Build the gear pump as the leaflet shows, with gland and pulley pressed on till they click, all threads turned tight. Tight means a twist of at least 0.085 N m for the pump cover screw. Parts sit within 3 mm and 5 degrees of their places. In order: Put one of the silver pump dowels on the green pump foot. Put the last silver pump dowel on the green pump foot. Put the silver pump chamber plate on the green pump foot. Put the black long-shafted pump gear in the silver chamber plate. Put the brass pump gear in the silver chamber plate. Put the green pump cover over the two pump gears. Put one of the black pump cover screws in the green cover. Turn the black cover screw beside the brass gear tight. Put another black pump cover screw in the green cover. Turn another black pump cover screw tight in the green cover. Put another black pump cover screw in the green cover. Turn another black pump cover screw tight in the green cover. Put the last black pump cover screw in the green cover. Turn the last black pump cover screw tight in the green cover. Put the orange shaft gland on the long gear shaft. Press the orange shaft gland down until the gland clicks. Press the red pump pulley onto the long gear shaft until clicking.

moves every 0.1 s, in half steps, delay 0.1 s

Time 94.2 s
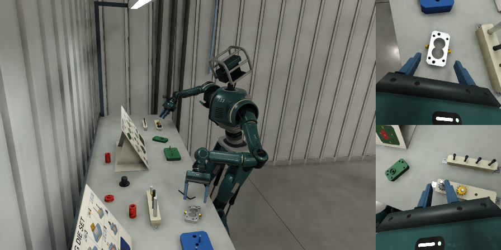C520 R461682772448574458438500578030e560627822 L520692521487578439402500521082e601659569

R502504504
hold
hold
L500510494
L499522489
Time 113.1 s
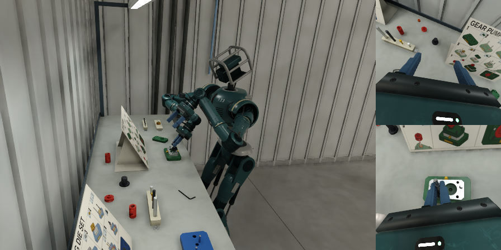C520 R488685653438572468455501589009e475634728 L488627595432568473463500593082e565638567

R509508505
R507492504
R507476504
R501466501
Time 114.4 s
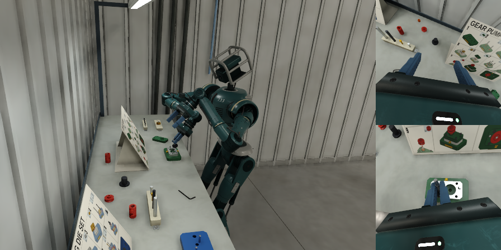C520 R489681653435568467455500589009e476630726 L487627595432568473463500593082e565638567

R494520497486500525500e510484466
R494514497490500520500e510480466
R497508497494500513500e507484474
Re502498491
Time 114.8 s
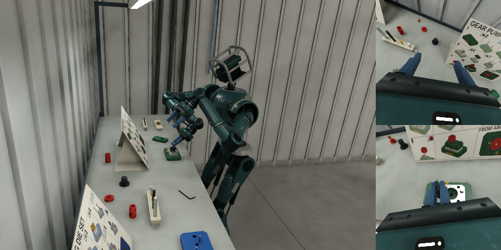C520 R487685652424552461454500589009e477627719 L487627595432568473463500593082e565638567

hold
hold
hold
hold
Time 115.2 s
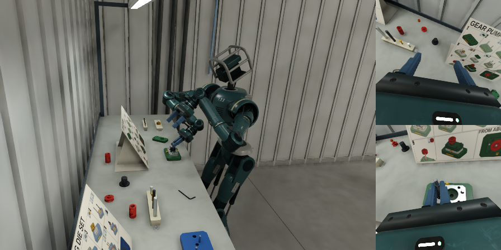C520 R487685652424551461454500589009e477627719 L487627595432568473463500593082e565637567

R500502500e501494496
R500506500e502484489
R500512500e503484484
R500516500e504490487
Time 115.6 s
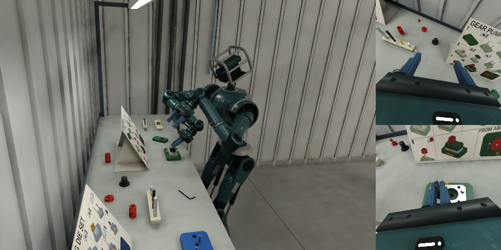C520 R487686652424551460454500589009e478625717 L487628595432568473463500593082e565638568

R500516500
R501518501
R500520500
R501516501
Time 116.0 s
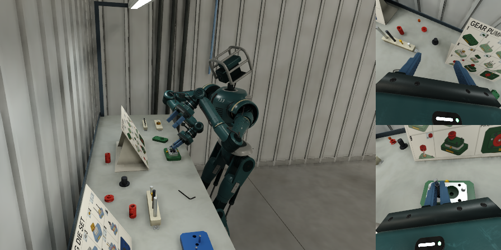C520 R487690652423551460454500589009e478626716 L487627595432568473463500593082e565638568

R501510501
hold
hold
R501502501501500499511
hold
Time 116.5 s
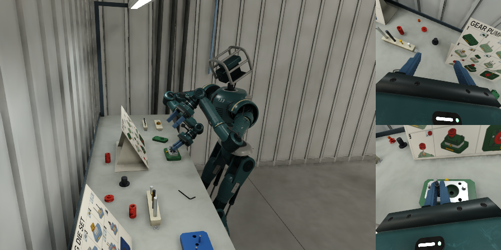C520 R487691652423550460454500589009e479627716 L487627595432568473463500593082e565638568

hold
hold
R501498501
R507494504e504484490
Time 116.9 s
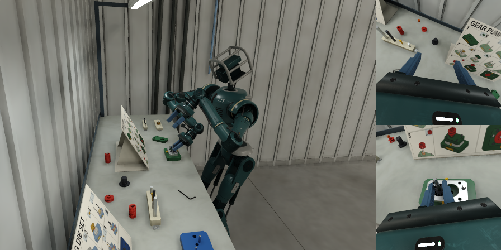C520 R487691652424551461454500589020e479627716 L487627595432568473463500593082e565638568

R516486509e505474483
R528478514e510464477 Le501498499
R522462520503502494500e507440490
R506440524508506488500e497428521
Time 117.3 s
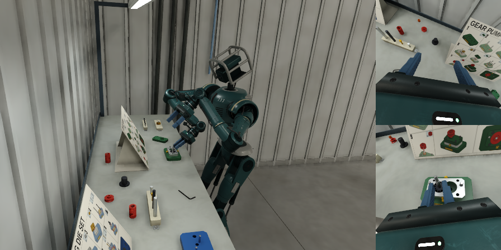C520 R492686655424552461454500589020e480619713 L487628595432568473463500593082e565637567

R476426532510508482500e485424567
R451434545510508480500e479434605
R432448557509508478500e480450630
R427466566507506480500e486476641
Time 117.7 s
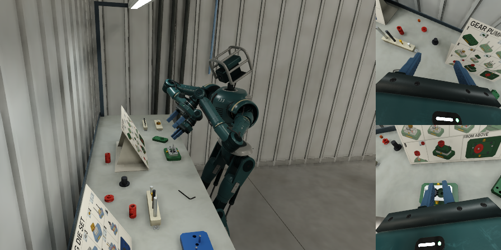C520 R483673664431565469460500591020e476605732 L487627595432568473463500593082e565637567

R426480573508506483508
R428490580508506483500
R435498584506506484500
R441504590506506487500e526504618
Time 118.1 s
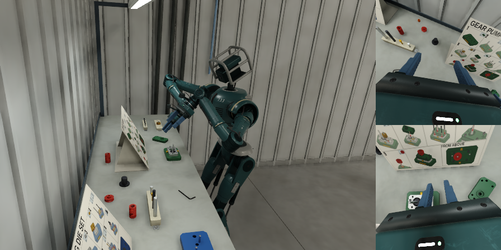C520 R468670680439575476463500593028e477604760 L487627595432568473463500593082e565637567

R445508594505504488500e536508613
R450510595504504490500e543514611
R456512597502504491500e551520608
R463512601504504493500
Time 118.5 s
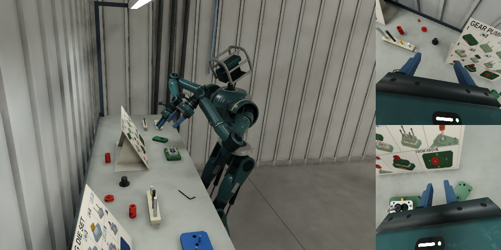C520 R458672701444581479466501594028e486607784 L487628595432568473463500593082e565637567

R470512602503502494500
R476510605501502496500
R481510604503502497500
R489508605
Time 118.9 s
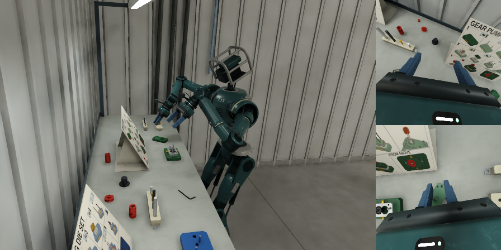C520 R453674720447583481467501594028e497614800 L487627595432568473463500593082e565637567

R496508606501502501500
R500506608
R506506607500500503500
R510506609499500504500
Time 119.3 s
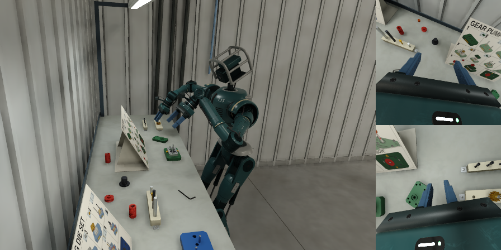C520 R452676745447583482468500595028e524629818 L487627595432568473463500593082e565637567

R514506607499500507500
R518506605499498507500
R520508604499498507500e616542502
R521512605499498510500e610538491
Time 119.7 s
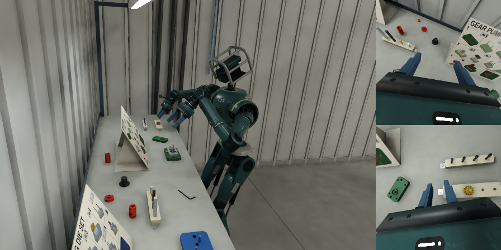C520 R456678768444580479466501594028e550639821 L487627595432568473463500593082e565637567

R518516600498498511500e598530486
R513522590498498511500e578522485
R505526566498498509500e549516487
R498526538499498507500
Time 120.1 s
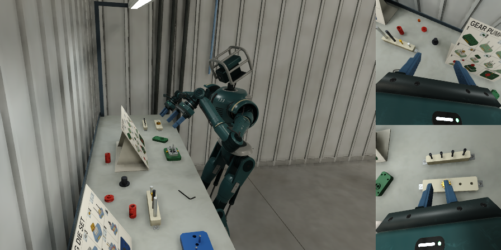C520 R460682786438575477465500594028e566644818 L487627595432568473463500593082e565637567

R494518516
hold
hold
hold
hold
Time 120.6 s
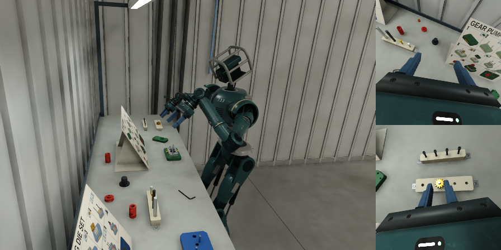C520 R459685788437574476464500593028e567645818 L487627595432568473463500593082e565637567

R494512497
R488524495
R480538493
R474546490e469506504
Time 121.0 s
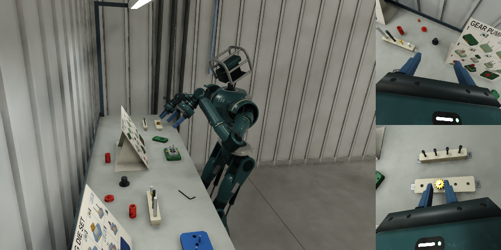C520 R456689787437574476464500593028e564645818 L487627595432568473463500593082e565637567

R475538491
R484520494499500501500
R494508497
hold
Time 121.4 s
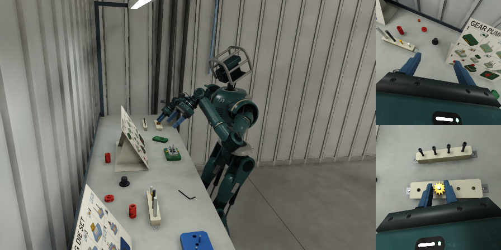C520 R453695786437574476464500593028e560646819 L487627595432568473463500593082e565637567

hold
R500500500500500500472
hold
hold
hold
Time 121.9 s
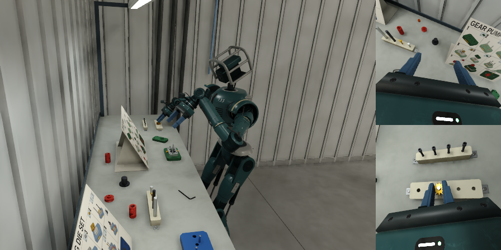C520 R453695786437573476464500593010e560646819 L487627595432568473463500593082e565637567

hold
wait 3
R500496500
R500490500
R500478500
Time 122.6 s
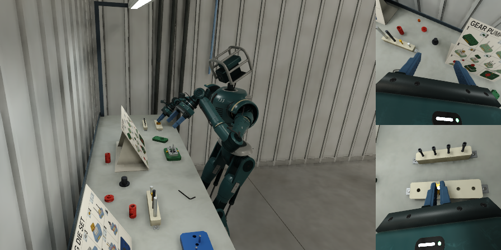C520 R453694786437574476464500593009e560646819 L487627595432568473463500593082e565637567

R500466494
R496458469500498500500
R488454438500496500500e466494505
R484464410e442492504
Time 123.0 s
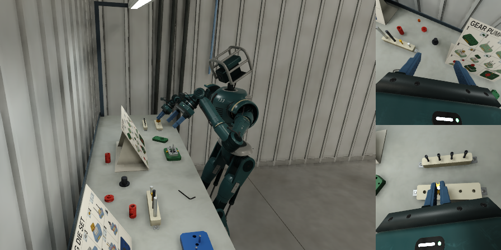C520 R452686779437574475463500593009e557644820 L487627595432568473463500593082e565637567

R482478395499496499500e428488505
R484486389e412466505
R486488387500496500500e397438501
R493492386e388424493
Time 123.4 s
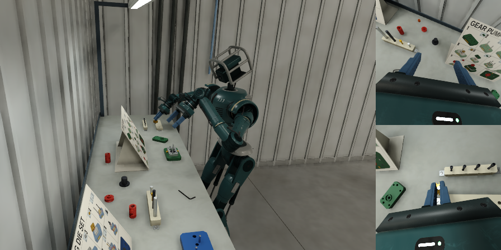C520 R448682757438574474461499592009e539637820 L487627595432568473463500593082e565637567

R494494384499498499500e383434478
R498494385
R502492387
R509494385499500499500
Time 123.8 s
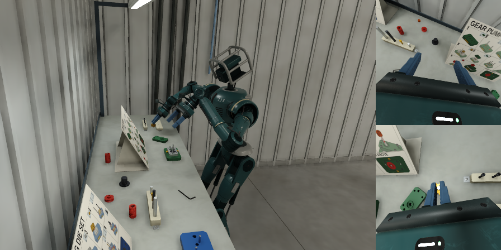C520 R447680733438574474461500592009e514624813 L487627595432568473463500593082e565637567

R512492387
R518492390
R525492391
R534492393
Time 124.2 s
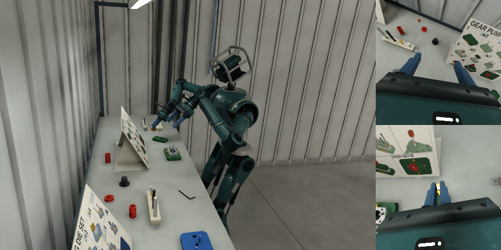C520 R451679709438574474461500592009e492618796 L487627595432568473463500593082e565637567

R541492394
R548492398501502499500
R554494404e445488375
R560496406500504500500e455484374
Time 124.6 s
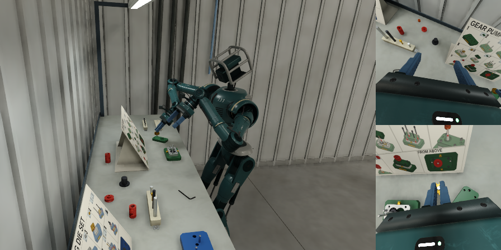C520 R460677687438574475462500592009e478616772 L487627595432568473463500593082e565637567

R565498410e469484367
R570502413499504499500e480494367
R572508417e492506369
R570516426500504500500e499518378
